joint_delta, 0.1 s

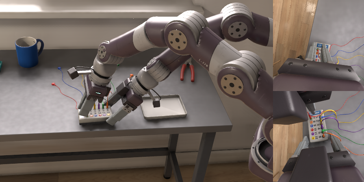R joints -32 74 -9 75 -82 -11 70, 595 199 21, 45 51 -74, 75 -66 0, 75. L joints 2 63 -5 73 152 -37 67, 639 275 58, 25 29 -93, 76 -65 0, 20. Torso joints 668. Camera -28 948 872, 45 -65 -61, -79 -61 6

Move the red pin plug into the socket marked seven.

R505457519540565494430500 L509479487494525468461503
